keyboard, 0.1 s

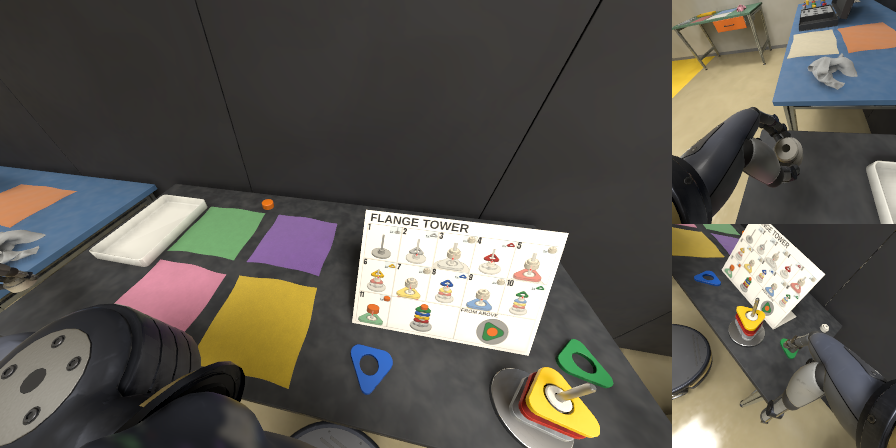R 561 367 -62, -16 99 -5, -25 1 97, 96, tips 16 -12 123, 24 106 124, 7 106 125, -10 41 66, -22 39 59. L -821 490 330, -7 91 42, 97 -4 25, 42, tips 15 -15 124, 23 -72 125, 6 -73 125, -10 -42 56, -22 -41 51. Base. Head 30 42. Camera 590, 0 67 74, 100 0 0

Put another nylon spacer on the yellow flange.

L> d17 r9 w11 e2 l1 x15
